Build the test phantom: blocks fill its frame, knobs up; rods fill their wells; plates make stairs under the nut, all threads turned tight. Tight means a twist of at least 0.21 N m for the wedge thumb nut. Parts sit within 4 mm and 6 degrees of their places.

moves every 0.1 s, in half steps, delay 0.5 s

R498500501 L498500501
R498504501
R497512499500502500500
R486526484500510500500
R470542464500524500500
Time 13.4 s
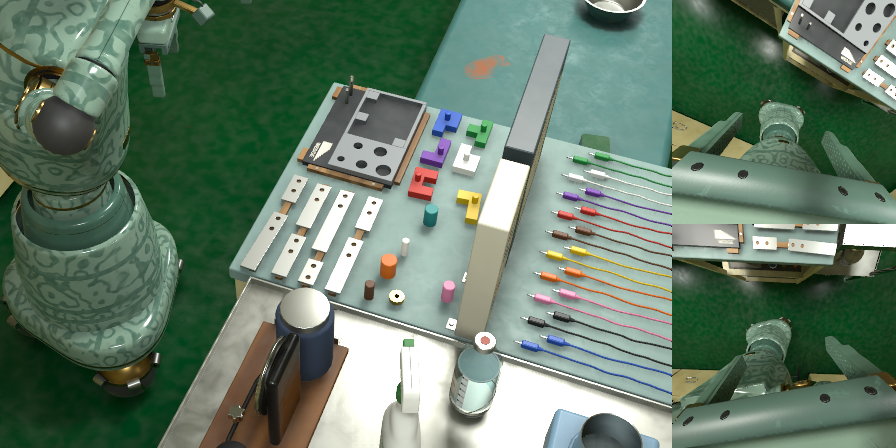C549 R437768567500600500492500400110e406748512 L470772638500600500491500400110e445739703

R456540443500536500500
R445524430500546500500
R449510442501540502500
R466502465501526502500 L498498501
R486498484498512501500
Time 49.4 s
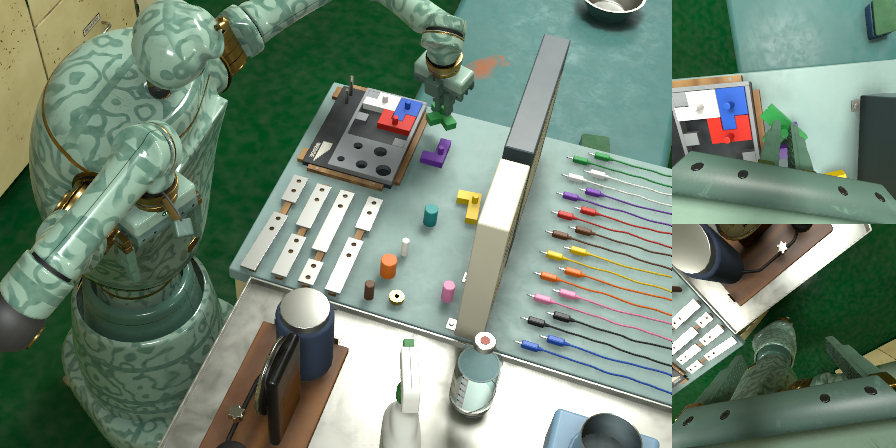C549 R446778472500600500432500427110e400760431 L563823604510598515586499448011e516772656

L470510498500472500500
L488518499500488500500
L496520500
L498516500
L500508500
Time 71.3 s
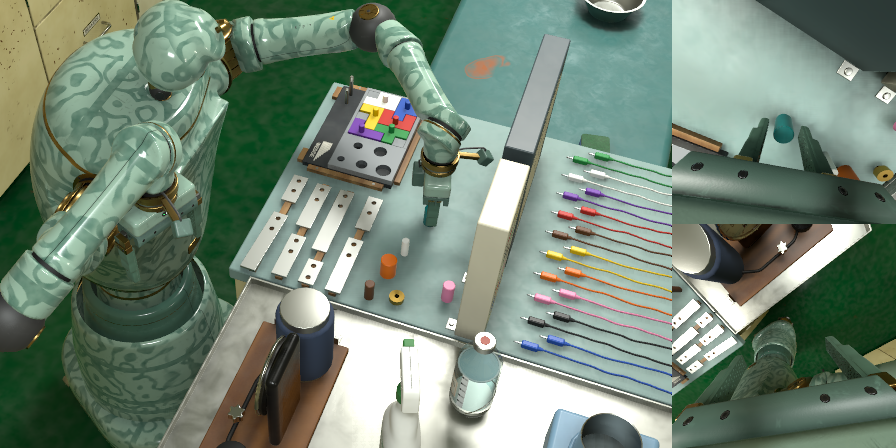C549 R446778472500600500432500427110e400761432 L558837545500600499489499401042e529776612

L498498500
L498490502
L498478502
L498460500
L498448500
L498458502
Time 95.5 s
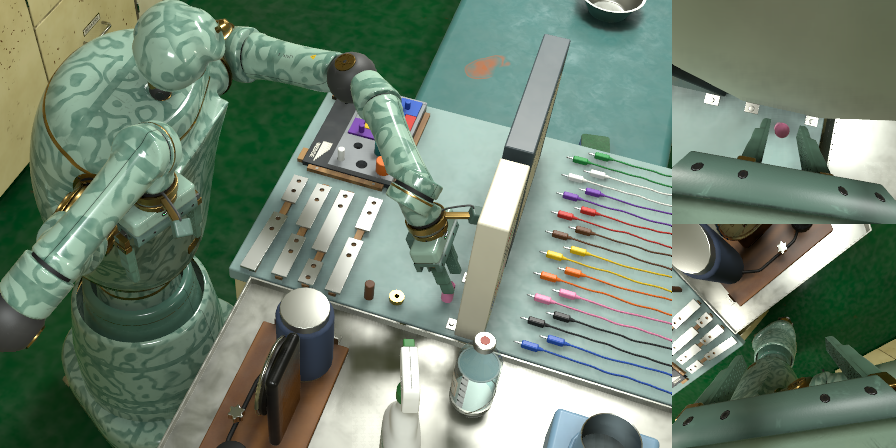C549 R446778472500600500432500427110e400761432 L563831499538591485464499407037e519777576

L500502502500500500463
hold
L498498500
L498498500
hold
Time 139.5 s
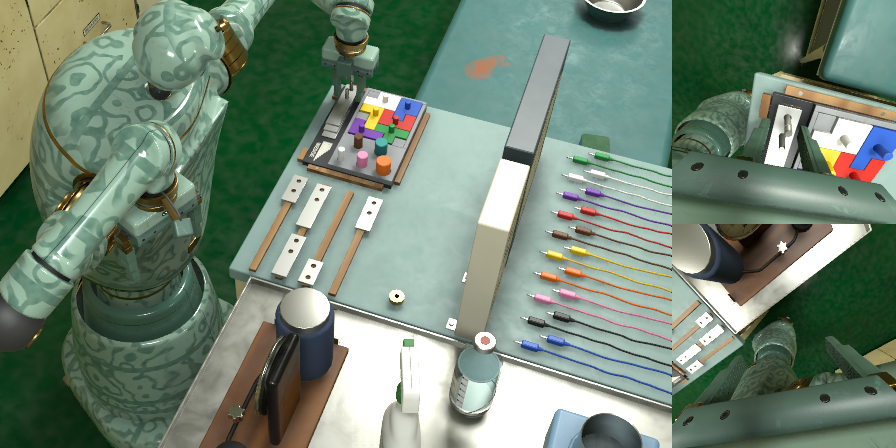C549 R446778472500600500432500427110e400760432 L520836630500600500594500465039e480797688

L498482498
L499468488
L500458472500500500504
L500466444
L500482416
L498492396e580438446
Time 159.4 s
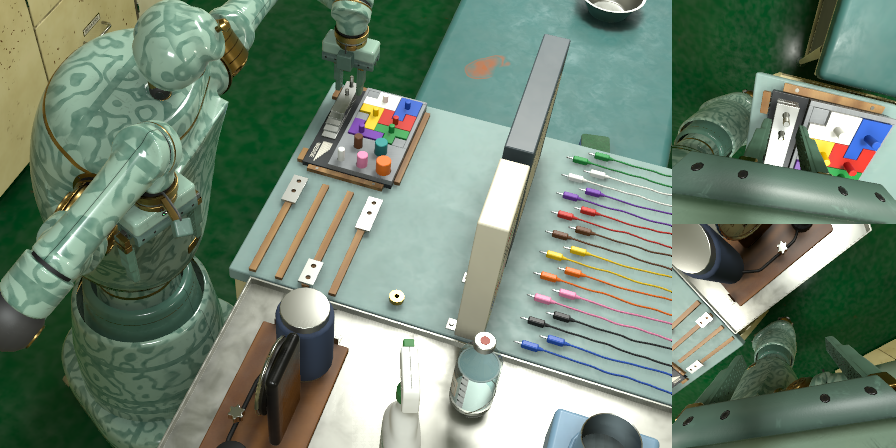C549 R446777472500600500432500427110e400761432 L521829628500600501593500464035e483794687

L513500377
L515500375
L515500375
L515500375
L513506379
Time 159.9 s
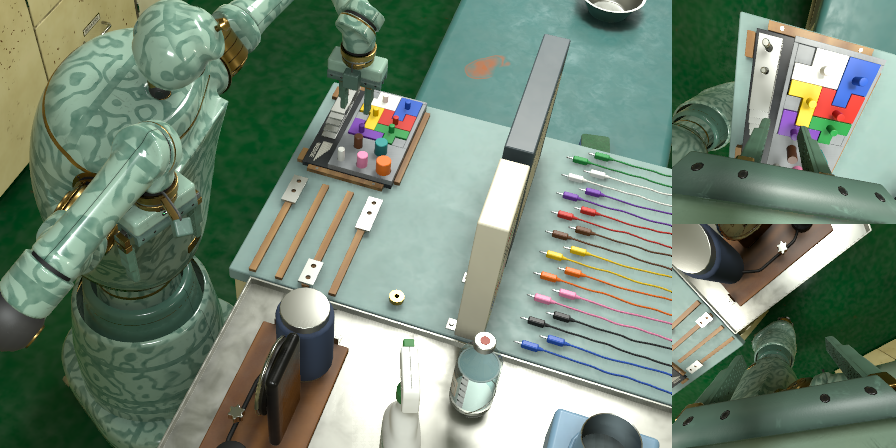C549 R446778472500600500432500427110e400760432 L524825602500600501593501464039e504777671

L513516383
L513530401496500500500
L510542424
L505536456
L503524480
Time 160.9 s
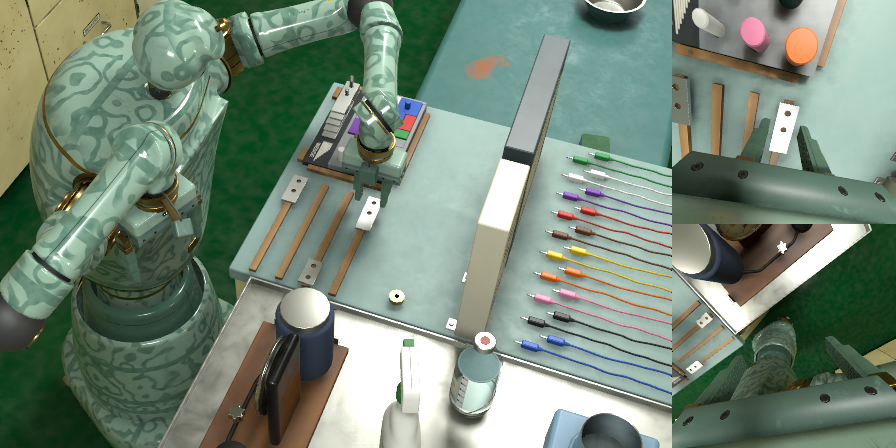C549 R446778472500600500432500427110e400760432 L529835551499600500594501465039e528773623

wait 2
L500506502
L500514504502500500500
L500518504
L500518502
L498514500
L498510500
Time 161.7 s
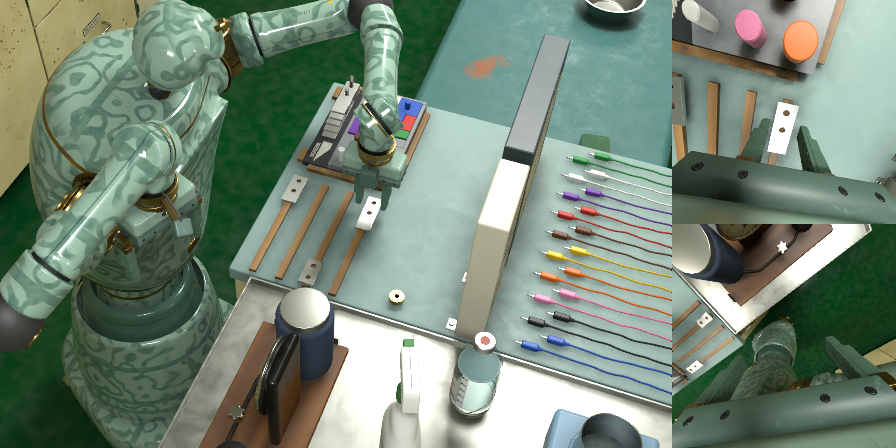C549 R446778472500600500432500427110e400760432 L529835551499600499594500465039e528773624

hold
L500500500500500500461
hold
hold
hold
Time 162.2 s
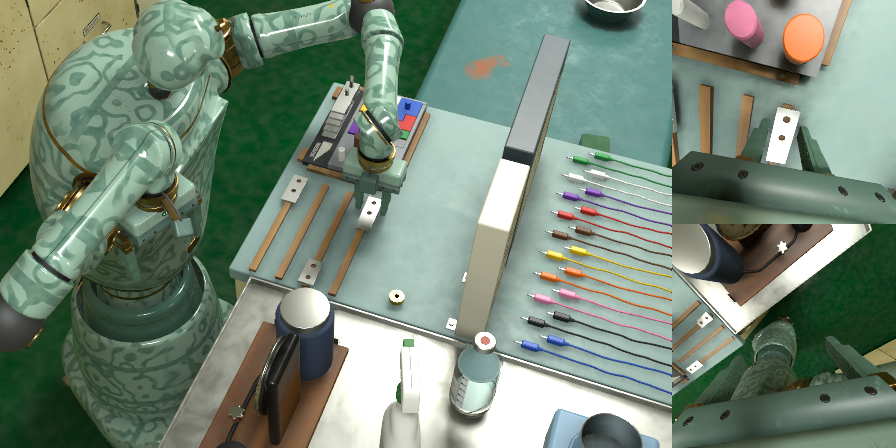C549 R446778472500600500432500427110e400760432 L529840551499600500594501465039e528776623

hold
L500492502
L500478502
L498452500
L498432500
L498428500
L498436502
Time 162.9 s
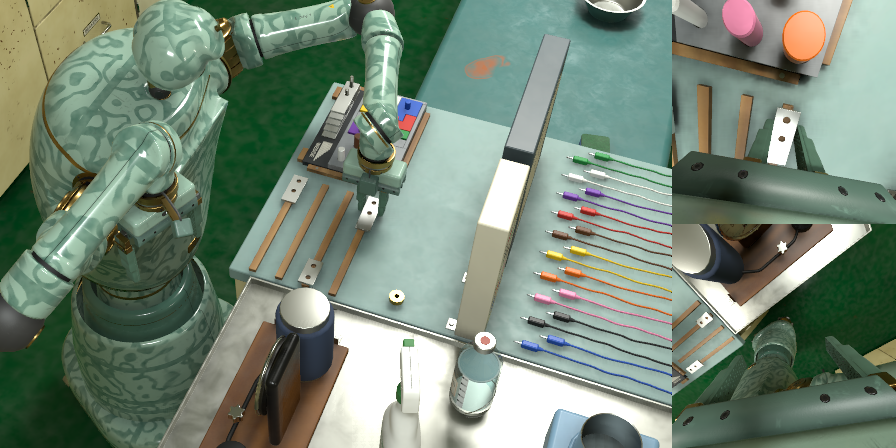C549 R446778472500600500432500427110e400760432 L529839551499600500594501465029e528775623

L500458504
L497482512
L495494538
L491498566
L487500597
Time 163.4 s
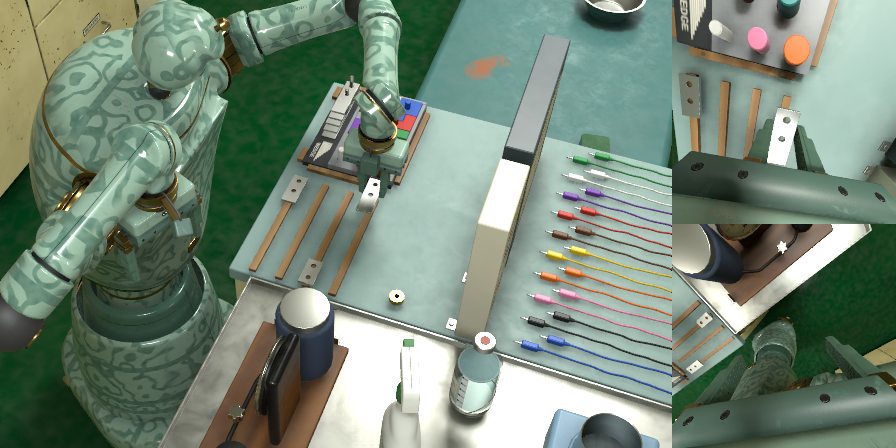C549 R446778472500600500432500427110e400760432 L530824551499600500594501465029e526767624

L486500615
L483498625
L483498627
L483498627
L483500627
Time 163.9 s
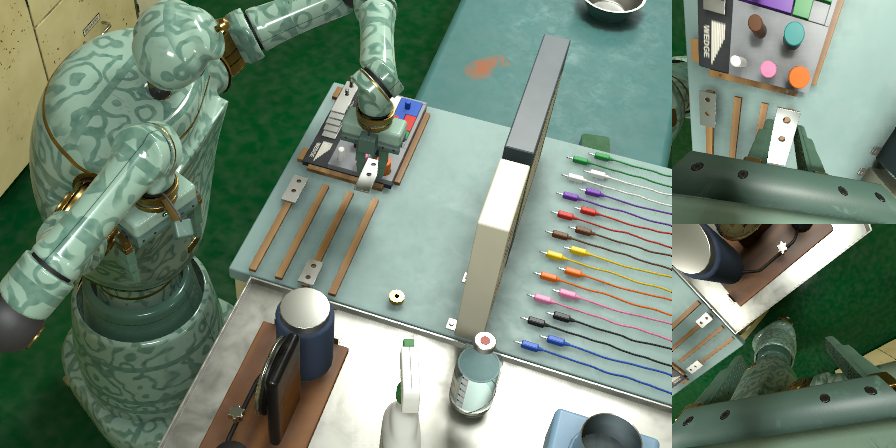C549 R446778472500600500432500427110e400760432 L528821565500600500594500465029e523767638

L483500627
L485498627
L485498619
L486500607502500500500
L488502575
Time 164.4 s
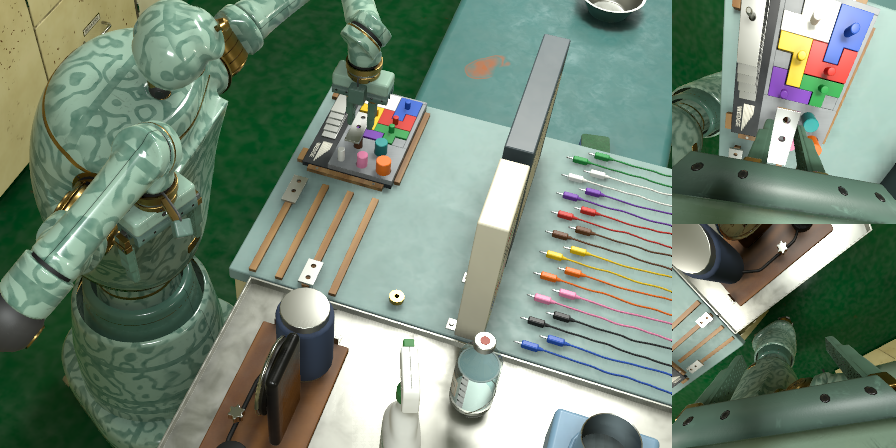C549 R446778472500600500432500427110e400760431 L524821599500600499594500465029e506775669

L493504548
L496508522
L499512508
hold
hold
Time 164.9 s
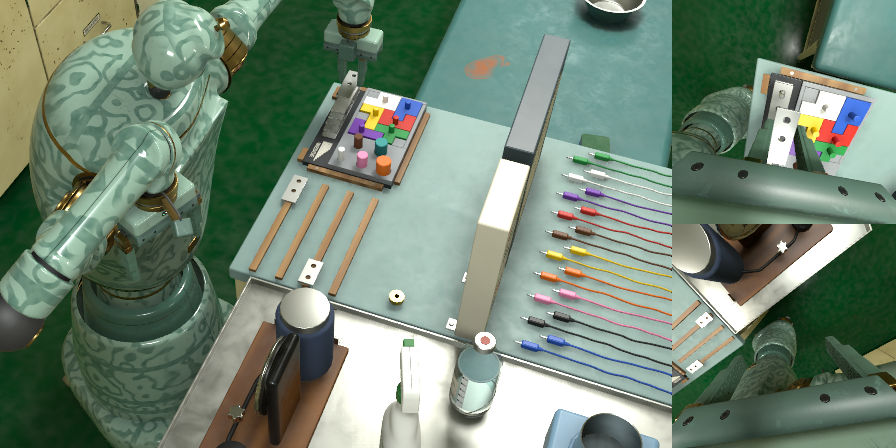C549 R446777472500600500432500427110e400760431 L521821628500600499594500465029e485792686

hold
hold
hold
hold
hold
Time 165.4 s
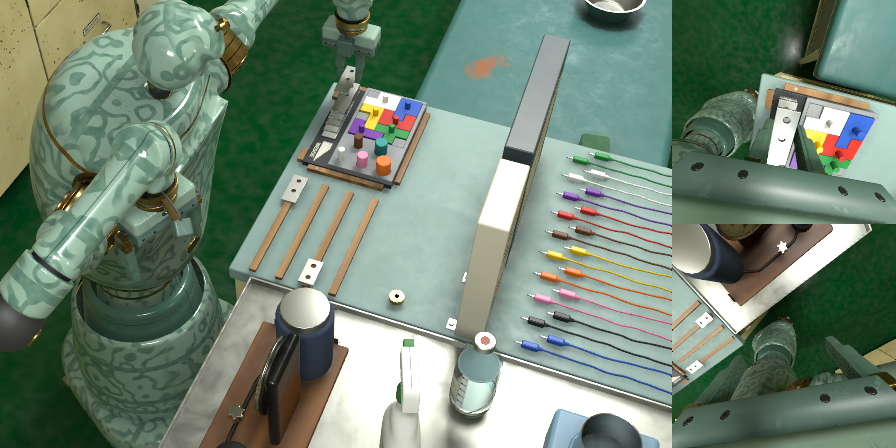C549 R446778472500600500432500427110e400760432 L520823631500600501594500465029e483794687

L500502500500502500500
L500504500
L500506500
L498508500
L498512500
L500516500
L500518500500502500500
L498518500
L498516500
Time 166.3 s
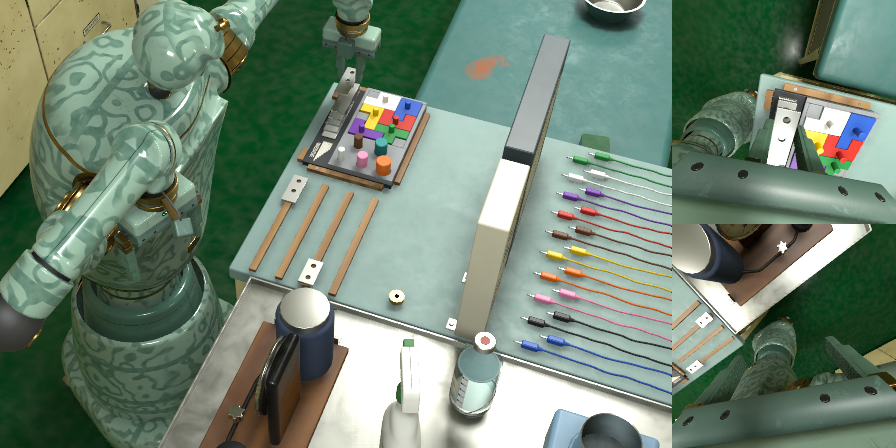C549 R446778472500600500432500427110e400760432 L520824631500600501593500464029e483795687

L500514500
hold
hold
hold
hold
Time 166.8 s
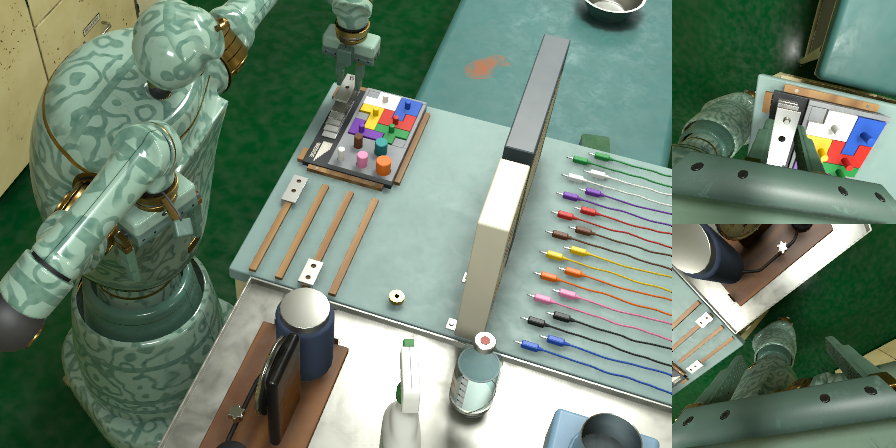C549 R446777472500600500432500427110e400760432 L520829631500600501593500463029e482796687

L500502500
L500508500
L498508500
L498508500
hold
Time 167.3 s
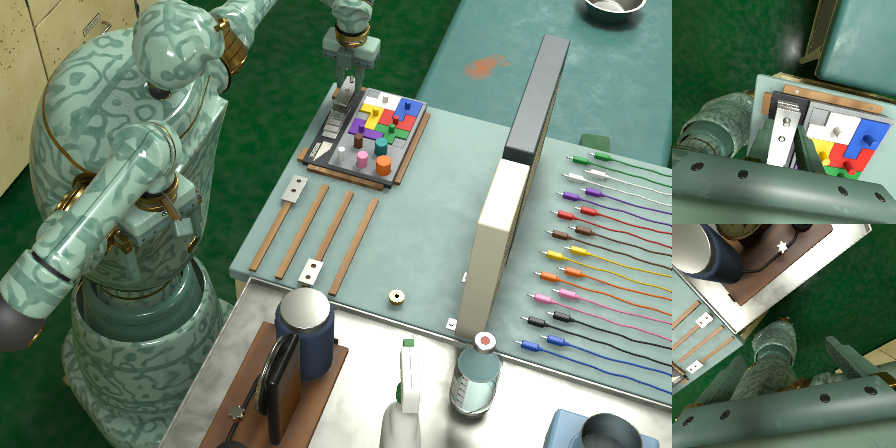C549 R446778472500600500432500427110e400760432 L520830631500600501593500463029e481797688

L500502500500500500510
L500502500502500500506
hold
hold
hold
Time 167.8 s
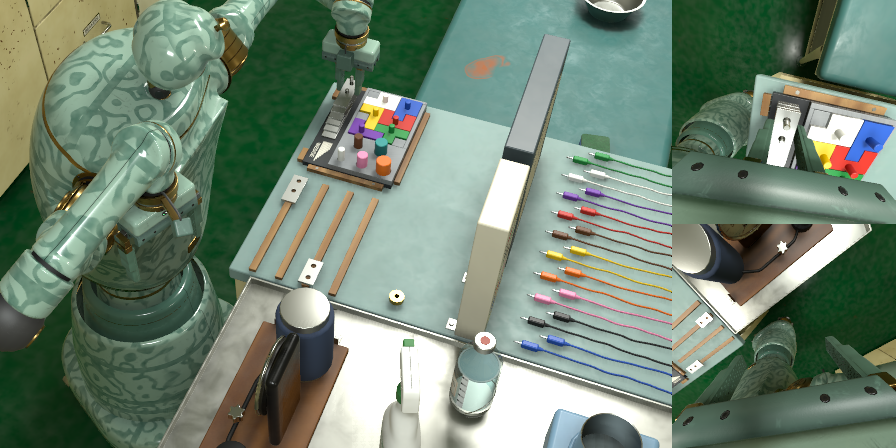C549 R446778472500600500432500427110e400760432 L520832631500600500593500463029e480797688

L498492500
L498482498
L501472486
L502470466500500500504
L503480430
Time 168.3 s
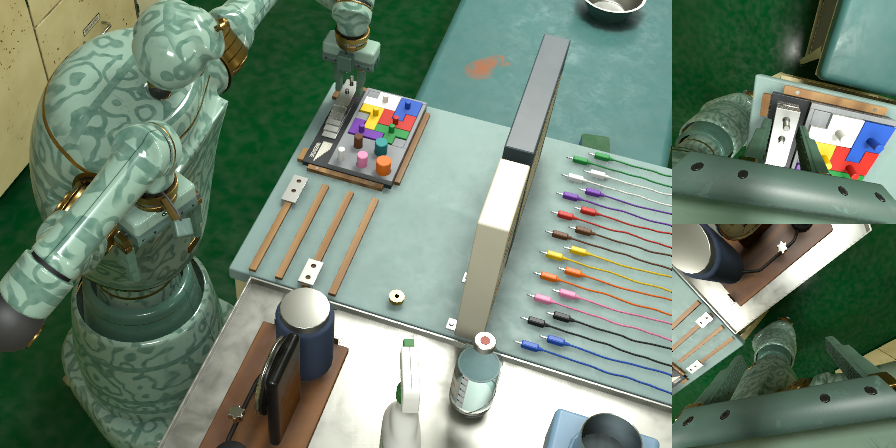C549 R446778472500600500432500427110e400760432 L520832631500600501593501463035e481797688

L501490398
L497498379
L489500371
L475500374
L463500379
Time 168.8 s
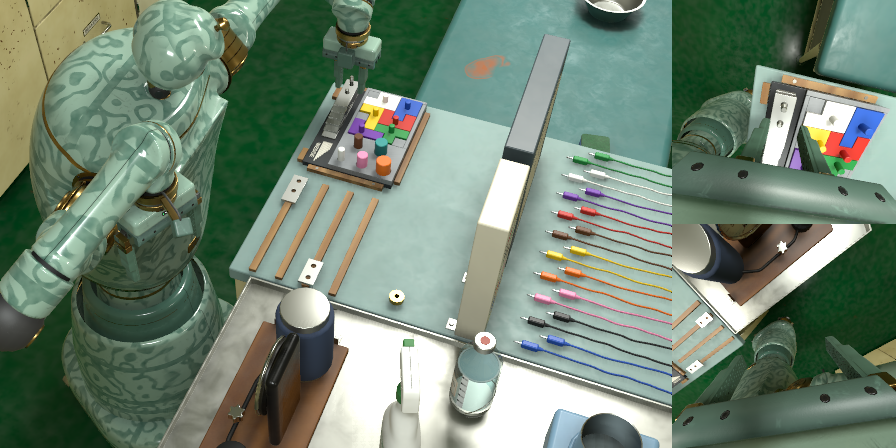C549 R446777472500600500432500427110e400760432 L521827622500600501593501463039e489790684

L446500386496500500500
L432500391
L419504400
L411512405e543484373
L419526422
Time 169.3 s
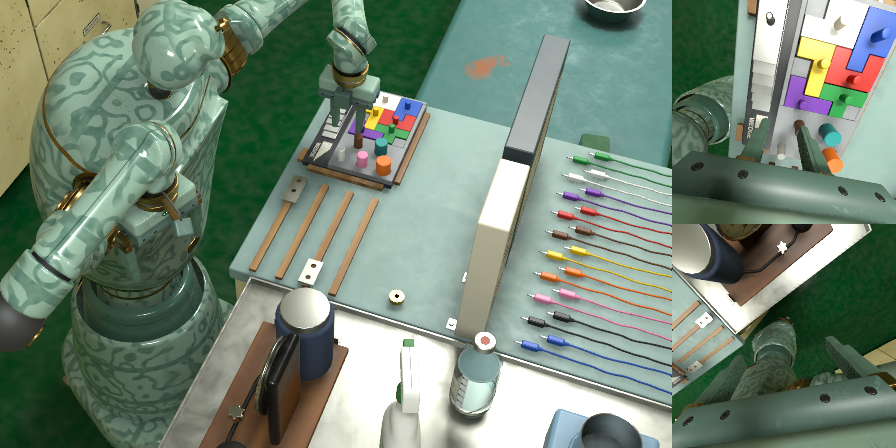C549 R446778472500600500432500427110e400760432 L516826589499600501593501463039e513773661

L436538443
L462534467
L483522485
L492510495
L498504500498498500500
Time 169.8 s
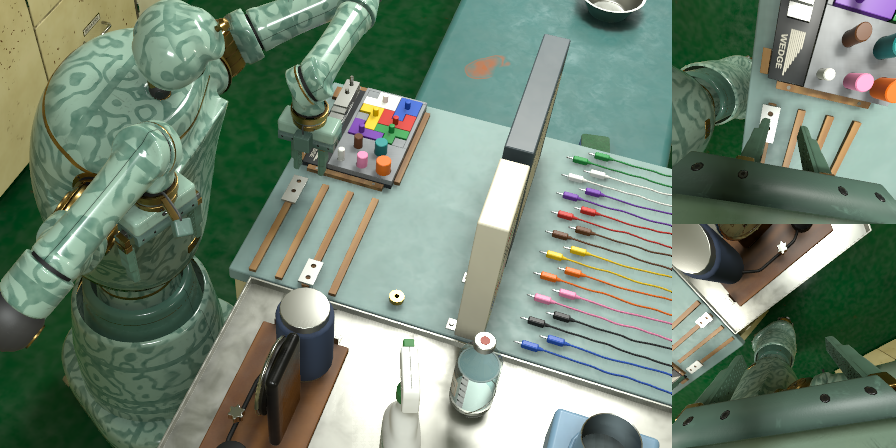C549 R446778472500600500432500427110e400760432 L495829563499600501593501463039e526769628

hold
hold
hold
hold
hold
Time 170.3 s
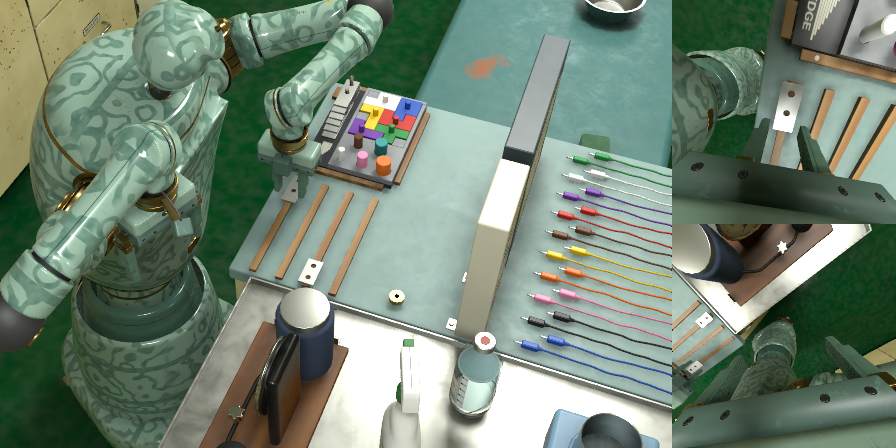C549 R446778472500600500432500427110e400760432 L490835558499600500593501464039e528771620

L498504502
L498510502500502498500
L498514500
L498516500500500500500
L500512500
L500508500
hold
L500500500500500500461
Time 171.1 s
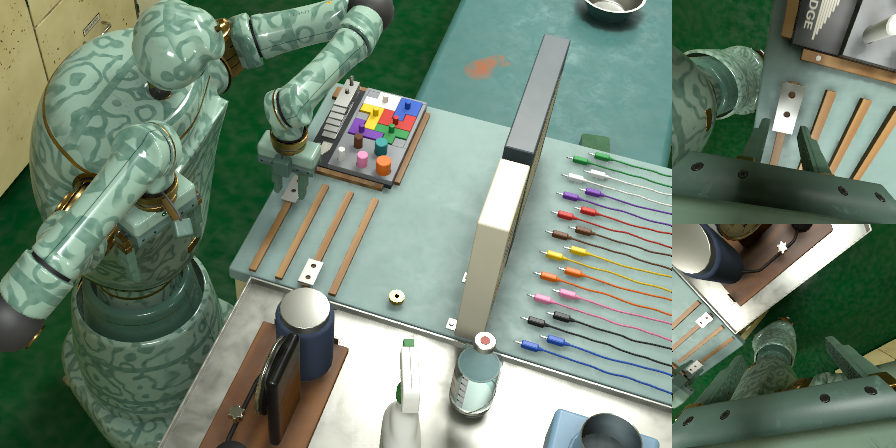C549 R446778472500600500432500427110e400760432 L490837558500600500593500463039e528772620

hold
hold
hold
L498498502
L498490502
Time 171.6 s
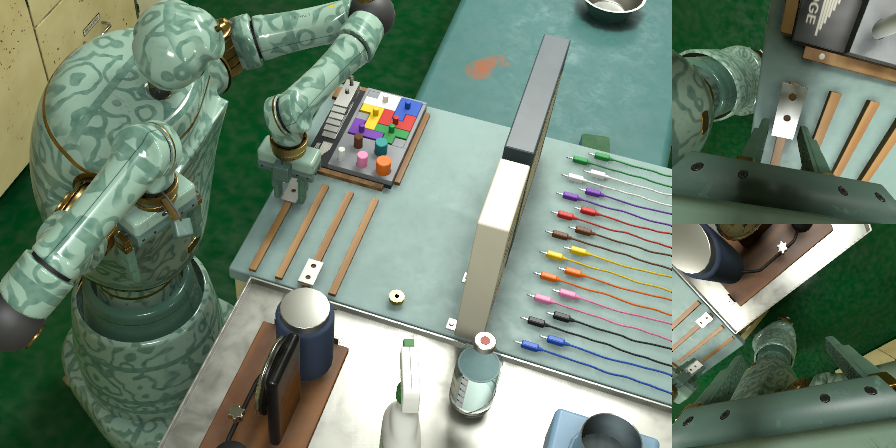C549 R446778472500600500432500427110e400760432 L490839558499600500593500464036e528774619

L498478500
L500454500
L500432500
L498426502
L500432502
L508458507
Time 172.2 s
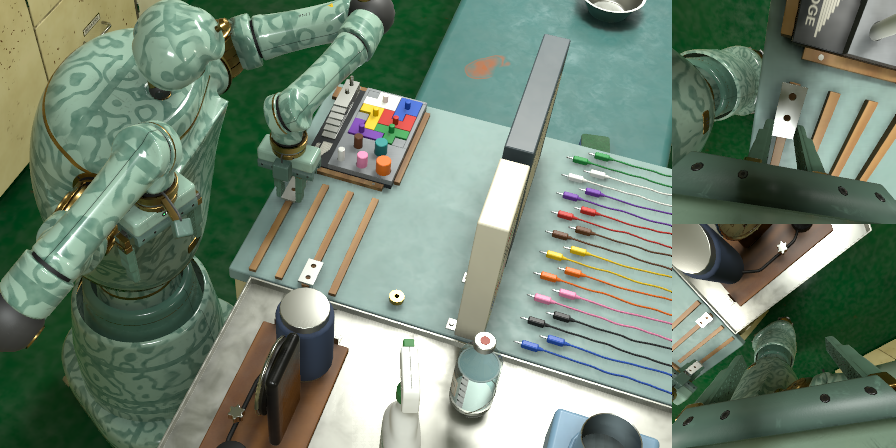C549 R446778472500600500432500427110e400760432 L490837558499600500593500464028e528773620

L519482517
L545494539
L572498563
L584500584
L583500596
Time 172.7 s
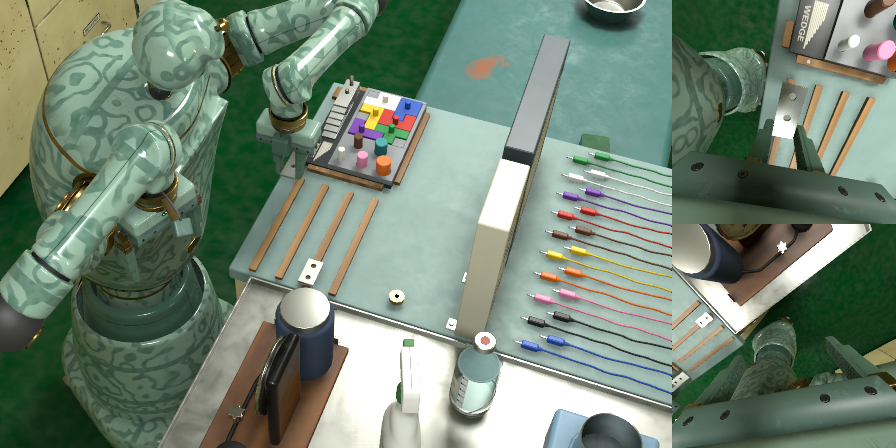C549 R446778472500600500432500427110e400760432 L490820559499600499593500463028e525764624

L574500608
L558500617
L539500625
L521500630
L505500631
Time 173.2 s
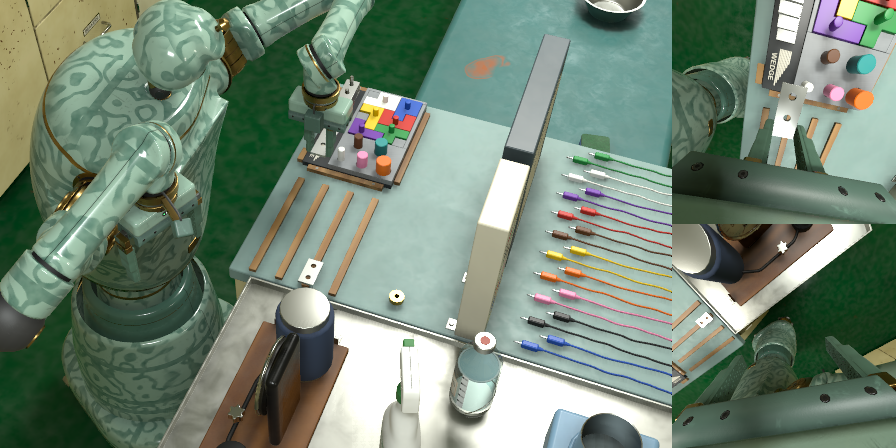C549 R446778472500600500432500427110e400761432 L509820577499600499593500463028e518768649

L495500620
L494504588
L494508554
L498512526
L499514508
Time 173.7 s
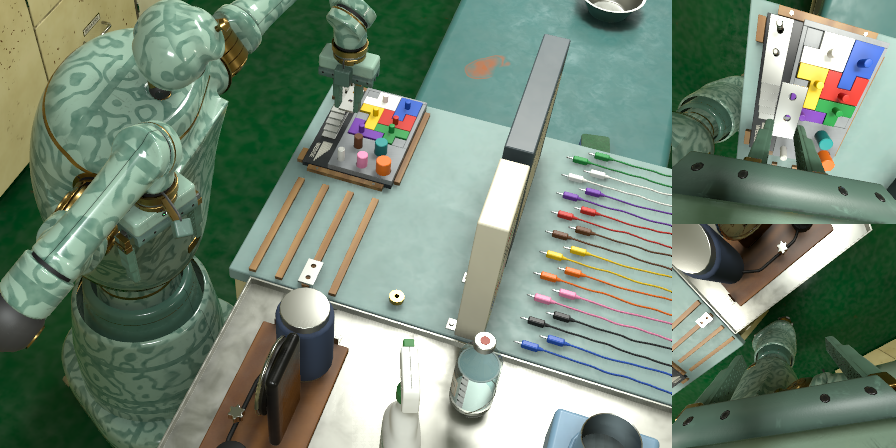C549 R446778472500600500432500427110e400761432 L519820610500600499593499463028e497782678

L500510502
hold
hold
L498498500
hold
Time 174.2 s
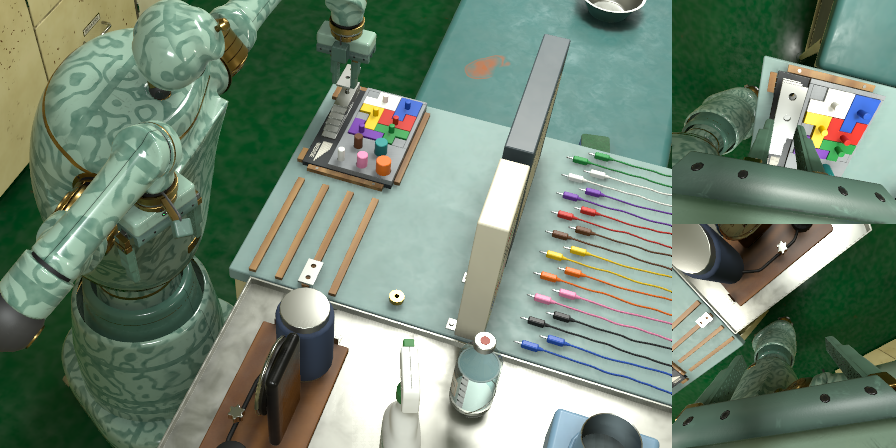C549 R446778472500600500432500427110e400760432 L518822624500600500593500463028e487791685

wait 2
L500502500
L500504498
L498506498
L498508498
L500510500
L500514500
L498516500
